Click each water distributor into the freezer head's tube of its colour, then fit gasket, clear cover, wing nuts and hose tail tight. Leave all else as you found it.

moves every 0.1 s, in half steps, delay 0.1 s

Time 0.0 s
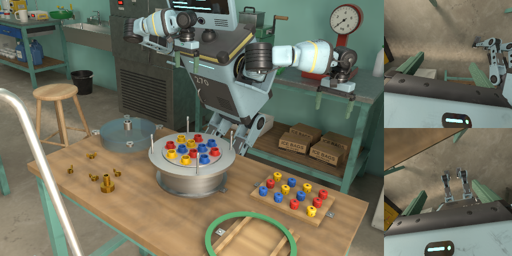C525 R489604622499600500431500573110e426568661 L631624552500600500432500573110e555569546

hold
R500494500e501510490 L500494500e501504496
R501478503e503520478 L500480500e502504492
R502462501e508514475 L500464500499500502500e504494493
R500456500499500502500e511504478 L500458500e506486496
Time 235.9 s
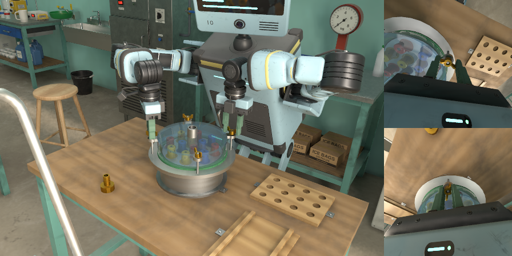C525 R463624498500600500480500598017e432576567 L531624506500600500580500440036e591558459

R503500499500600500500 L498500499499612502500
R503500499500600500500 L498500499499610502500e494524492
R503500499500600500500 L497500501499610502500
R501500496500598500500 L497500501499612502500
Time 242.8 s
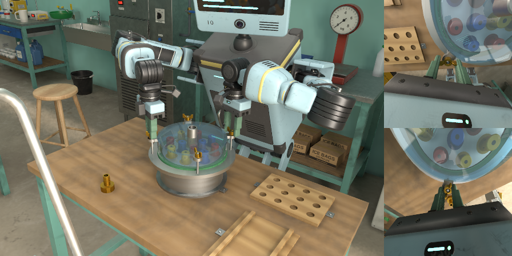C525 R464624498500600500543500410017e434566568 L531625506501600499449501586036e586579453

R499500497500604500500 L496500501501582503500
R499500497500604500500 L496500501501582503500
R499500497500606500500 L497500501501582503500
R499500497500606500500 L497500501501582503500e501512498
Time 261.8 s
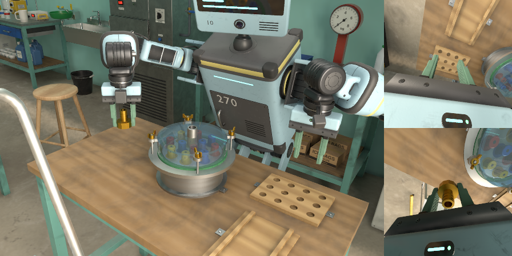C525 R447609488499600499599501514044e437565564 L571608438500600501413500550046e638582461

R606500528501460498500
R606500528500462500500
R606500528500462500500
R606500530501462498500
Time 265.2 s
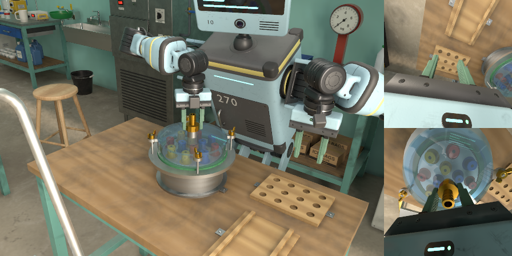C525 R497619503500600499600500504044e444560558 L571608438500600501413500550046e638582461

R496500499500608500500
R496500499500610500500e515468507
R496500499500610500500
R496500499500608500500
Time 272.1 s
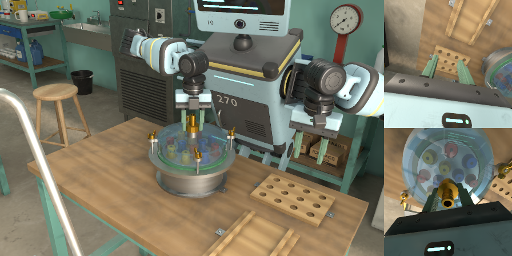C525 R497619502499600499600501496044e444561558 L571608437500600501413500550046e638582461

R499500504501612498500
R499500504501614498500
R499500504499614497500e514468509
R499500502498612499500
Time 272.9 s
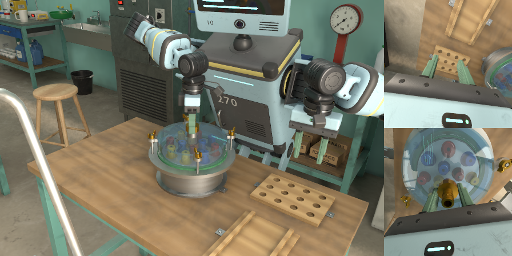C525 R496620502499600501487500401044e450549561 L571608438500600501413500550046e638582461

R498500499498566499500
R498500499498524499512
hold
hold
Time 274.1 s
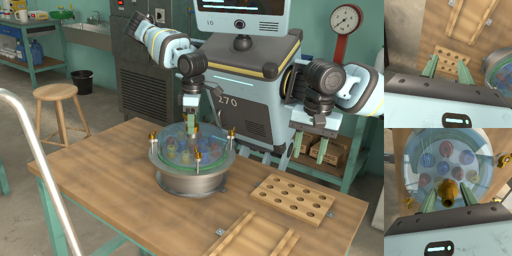C525 R496619502500600500501500400056e450549561 L571608438500600501413500550046e638583461

R502500501500390500500
R500500500500390500500
R500500500500390500500e489524494
R500502500502390501500
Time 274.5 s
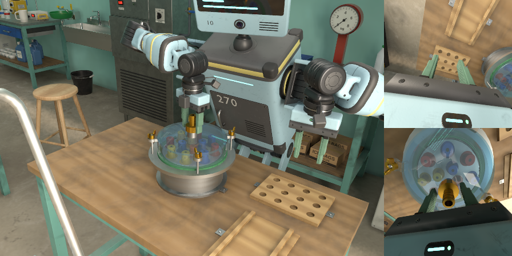C525 R496619503500600500574500432056e446556560 L571608438500600501413500550046e638582461

R500500500500390500500
R502500501500390500500
R500500500500390500500
R500500500500390500500e496518494
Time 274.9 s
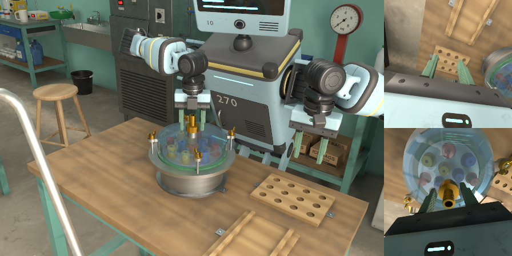C525 R496619503500600500600500508056e444562558 L571608438500600501413500550046e638583461

R500500500500390500500
R502500501500388500500
R500502500500390500500
R500500500500390500500
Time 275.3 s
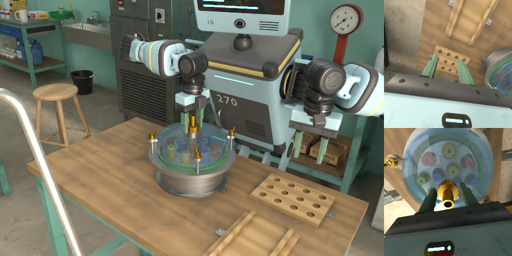C525 R496619503500600500562500578056e443567557 L571608438500600501413500550046e638582461

R500500500500390500500
R502500501500390500500e499514496
R500500500500390500500
R500500500500390500500
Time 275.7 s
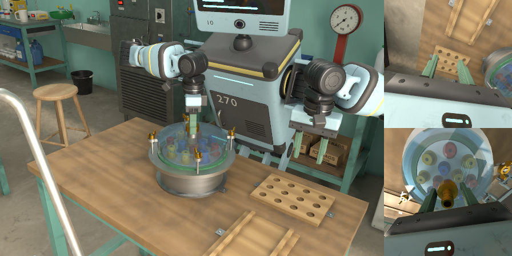C525 R496620503500600500485500599056e442571556 L571608438500600501413500550046e638582461

R500498500500390500500
R500500500500388500500e499512497
R500500500500388500500
R500500500500390500500
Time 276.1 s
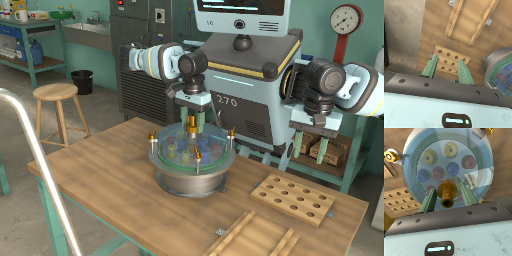C525 R496619502500600500417500556056e442575555 L571608438500600501413500550046e638583461

R502500501500390500500
R502500501500390500500
R500502500500398500500
R500500500500436500500
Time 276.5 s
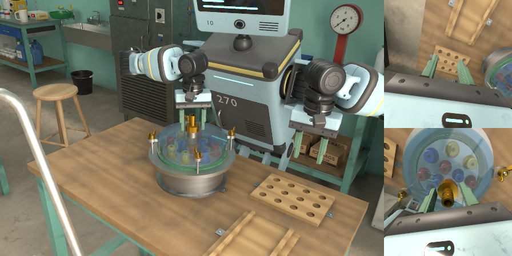C525 R497619503500600500402500478056e442579554 L571608438500600501413500550046e638583461

R500500500500476500500
hold
R500500500500500500474
hold
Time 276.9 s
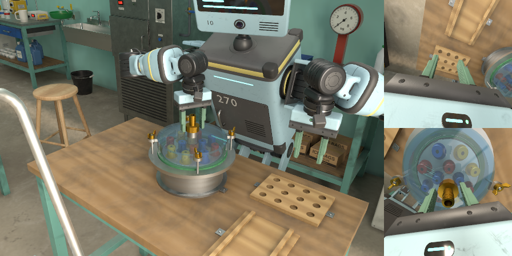C525 R497619503500600500408500460056e442580553 L571608438500600501413500550046e638583461

hold
hold
R500500500500508500500
R500500500500546500500e501484503
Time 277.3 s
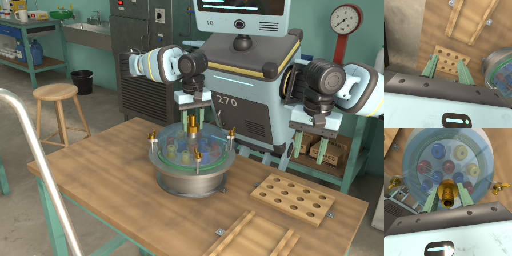C525 R496619502500600500408500460044e442580553 L571608438500600501413500550046e638583461

R500500500500588500500
R500500500500608500500
R500500500500612500500
R500500500500612500500
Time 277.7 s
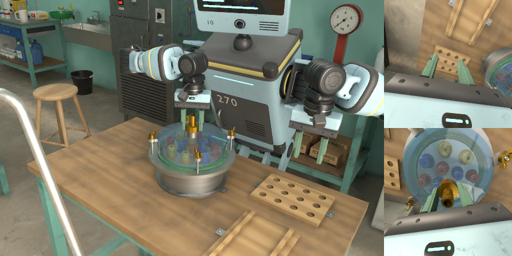C525 R497619502500600500403500523044e442577554 L571608438500600501413500550046e638582461

R500500500500612500500
R498500499500612500500e503476503
R497500501500612500500
R497500501500614500500
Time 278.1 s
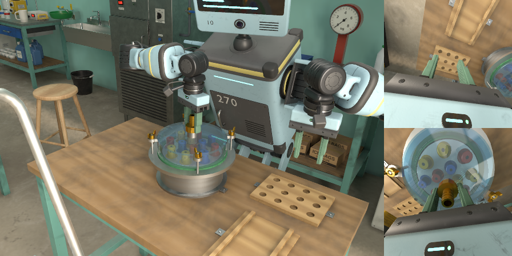C525 R497619502500600499451500587044e442574555 L571608438500600501413500550046e638582461

R497500501500614500500
R497500501500612500500
R497500501500612500500e502478507
R497500501500612500500
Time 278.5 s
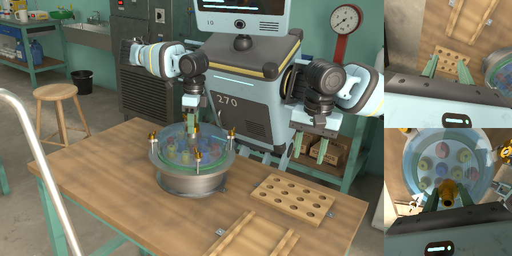C525 R497620502499600500532501595044e442570556 L571608437500600501413500550046e638582461

R497500503500612500500
R497500503500612500500e504476508
R499500504500612500500
R499500504500612500500
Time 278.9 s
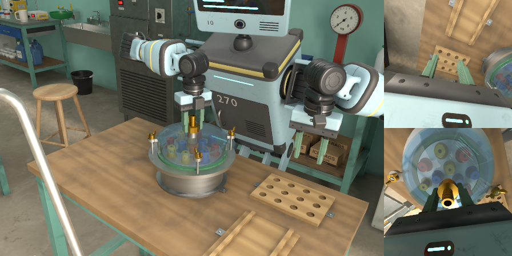C525 R497620502499600500592501540044e443565557 L571608437500600501413500550046e638582461

R499500504500612500500e506474508
R499500504500612500500
R499500504500612500500
R499500504498612499500e510470509
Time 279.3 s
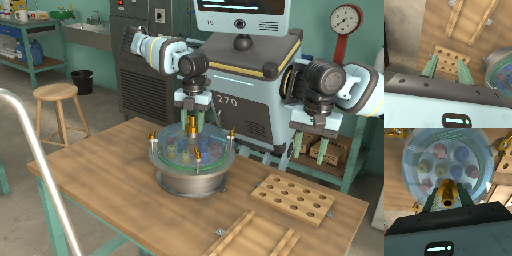C525 R496620502499600500591501459044e445560558 L571608437500600501413500550046e638582461

R499500502498612499500
R501500503498612499500
R501500503498612499500
R501500503498612499500e518466510
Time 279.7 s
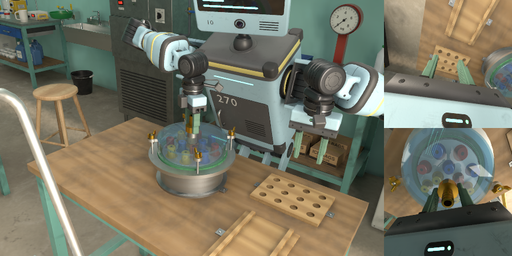C525 R496620502500600500531500405044e447554560 L571608438500600501413500550046e638582461

R499500502498604499500
R500500500498566499500
R500500500497524501512
hold
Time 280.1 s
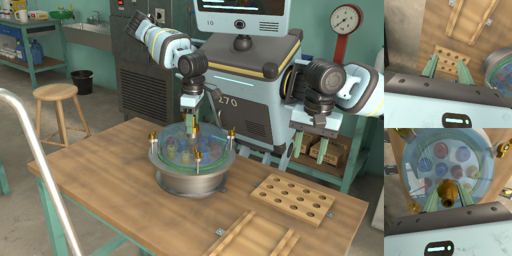C525 R496620503500600500471500404044e450548561 L571608438500600501413500550046e638583461

hold
R500500500500500500500
hold
hold
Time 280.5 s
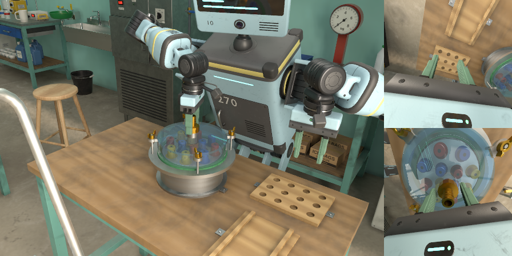C525 R496620503500600500471500404056e451548561 L571608438500600501413500550046e638583461

R500500500500454500500
R500500500500410500500
R500502500500394500500
R500502500500392500500
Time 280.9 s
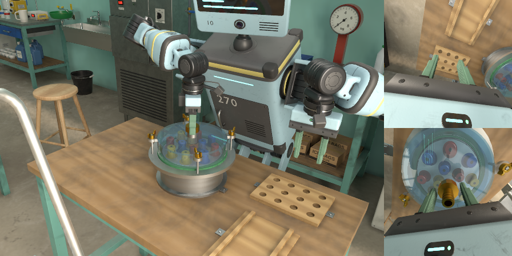C525 R496620502500600500513500401056e449551560 L571608438500600501413500550046e638583461

R500500500500392500500e487524496
R500500500500392500500
R502500501500392500500
R502502501500392500500
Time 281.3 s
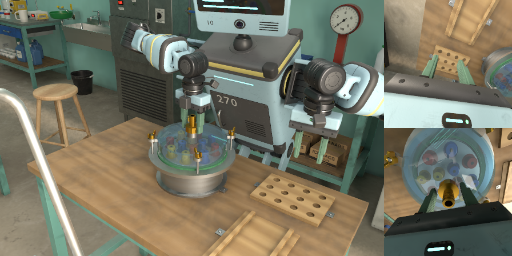C525 R496620503500600500580500440056e446557559 L571608438500600501413500550046e638582461

R500500500500392500500
R500500500500392500500e493520496
R500500500500392500500
R500500500500392500500
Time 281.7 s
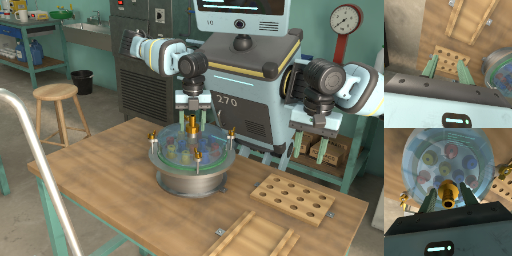C525 R496620502500600500599500517056e444563558 L571608438500600501413500550046e638582461

R500502500500392500500
R500500500500392500500
R500500500500392500500e497518495
R500502500500392500500
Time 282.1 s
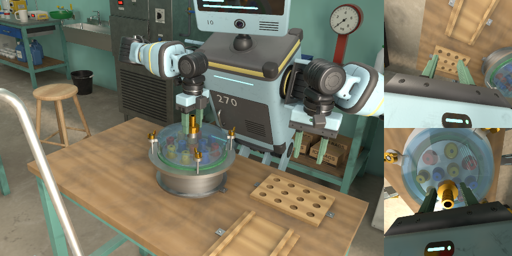C525 R496620503500600500556500583056e442568556 L571608438500600501413500550046e638582461

R500500500500392500500
R500500500500392500500
R500500500500392500500e499512496
R502502501500392500500
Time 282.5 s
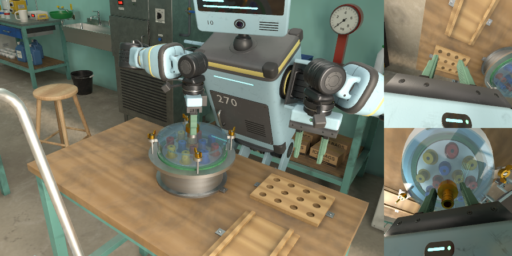C525 R496620502500600500480500598056e442573555 L571608438500600501413500550046e638582461

R502500501500392500500
R500500500500392500500
R500500500500392500500
R500500500500392500500e501510496
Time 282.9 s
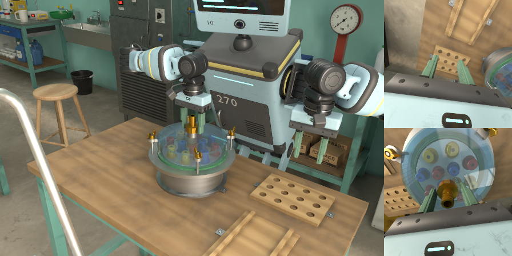C525 R497620502500600500415500553056e442576555 L571608438500600501413500550046e638582461

R500502500500392500500
R500500500500398500500
R500502500500436500500
R500500500
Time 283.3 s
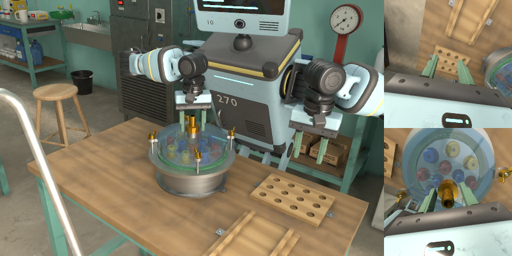C525 R497620503500600500402500481056e442579554 L571608438500600501413500550046e638582461

R500500500500496500500
R500498500500500500474
R500500500
hold
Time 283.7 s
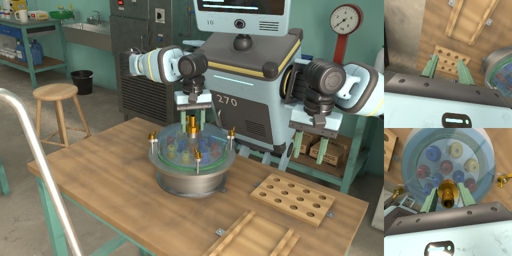C525 R496620503500600500403500477044e442580554 L571608438500600501413500550046e638582461

hold
R500500500500508500500
R500500500500544500500
R500500500500584500500
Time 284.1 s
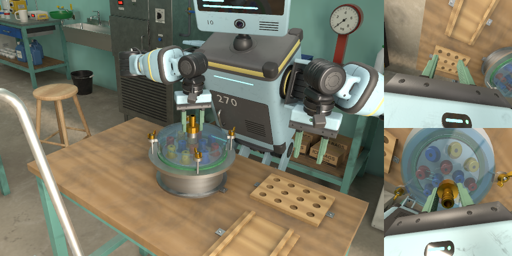C525 R496620503500600500401500483044e442579554 L571608438500600501413500550046e638582461

R500500500500604500500e501480504
R500500500500608500500
R500500500500608500500
R498500499500608500500
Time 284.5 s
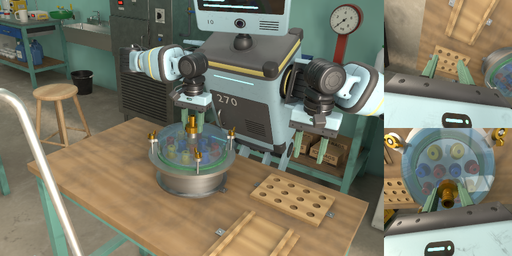C525 R497620502500600500417500556044e442576555 L571608438500600501413500550046e638582461

R498500499500610500500
R497502501500610500500e501480504
R497502501500608500500
R497502501500608500500
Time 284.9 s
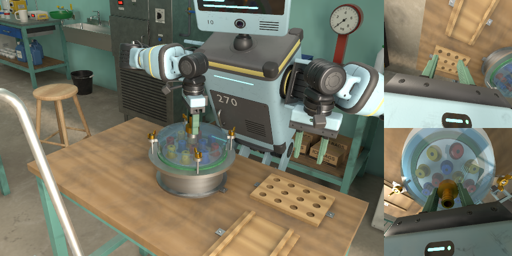C525 R497620502500600499483500599044e442573555 L571608438500600501413500550046e638582461

R497502501500608500500
R497502501500608500500e502478507
R497502503500608500500
R497502503500608500500
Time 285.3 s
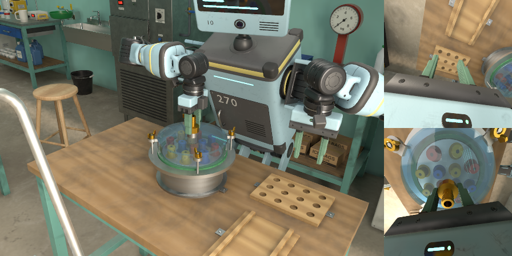C525 R497620502500600499559501581044e442569556 L571608438500600501413500550046e638582461

R497502503500608500500
R499502504500610500500e504476508
R499502504500610500500
R499502504500608500500
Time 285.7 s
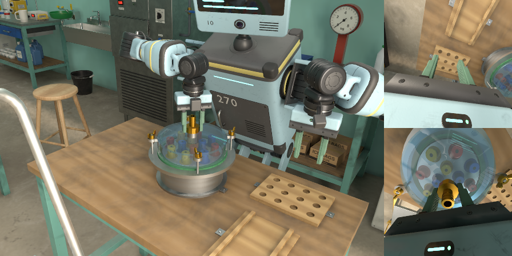C525 R497621502499600500599501513044e443565557 L571608437500600501413500550046e638582461

R499502504500608500500e506474508
R499502504500608500500
R499502504500608500500
R501502503500608500500
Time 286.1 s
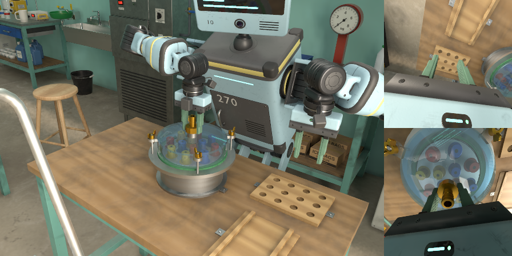C525 R496621502499600500578500437044e445559558 L571608438500600501413500550046e638582461

R501502503498608499500e514468509
R501502503498604499500
R501502503498590499500
R499502502498570499500
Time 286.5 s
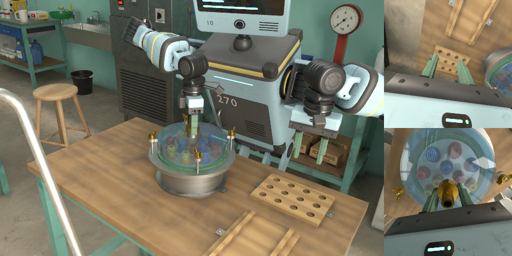C525 R496621502500600500512500401044e448553560 L571608438500600501413500550046e638583461

R500502500498554499500
R500502500498540499500
R500500500498522499500
R500500500500514500500
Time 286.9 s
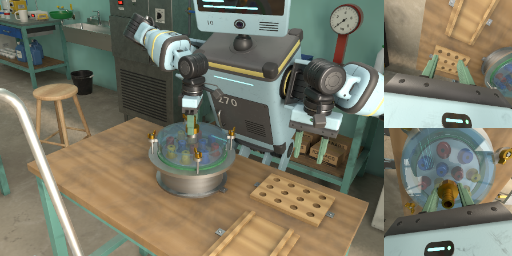C525 R497621502500600500480500402045e449550560 L571608438500600501413500550046e638582461

hold
hold
R500500500500508500513
hold
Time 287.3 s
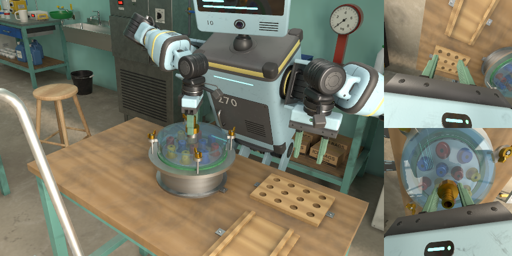C525 R497621502500600500478500402046e449550561 L571608438500600501413500550046e638583461

hold
R500500500
hold
hold
R500482500
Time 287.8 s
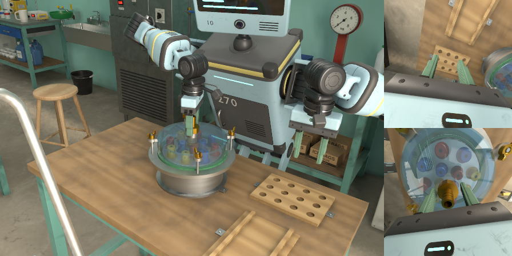C525 R497621502500600500475500403057e450550561 L571608438500600501413500550046e638582461

R500462500
R500438500
R499424502500500500522
R491416510
